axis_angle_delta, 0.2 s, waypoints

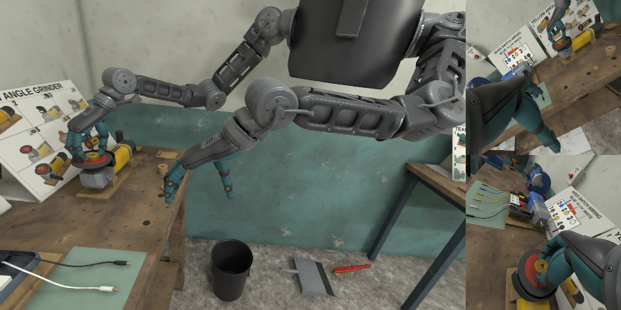R 552 -552 130, 3 -2 -100, 98 -17 3, 28, tips 15 26 124, 24 68 125, 7 69 125, -10 41 58. L 576 -175 164, 0 0 -100, -46 89 1, 96, tips 15 12 123, 21 -106 124, 4 -106 125, -13 -107 122. Base. Camera 890 15 427, -83 -35 -43, -43 90 10

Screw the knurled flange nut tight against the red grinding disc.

right position: 0.1 0.0 -0.3; rotation: -0.01 -0.02 -1.00 30.0; gripper: 1.3; thumb: 0.4 3.6 -1.5; index: -0.3 -1.9 -0.6; middle: -0.1 -1.9 -0.7; ring: 0.0 0.1 -0.2
left position: 0.0 0.0 0.0; rotation: 0.17 -0.98 0.07 0.1
base: 0.0 0.0 0.0
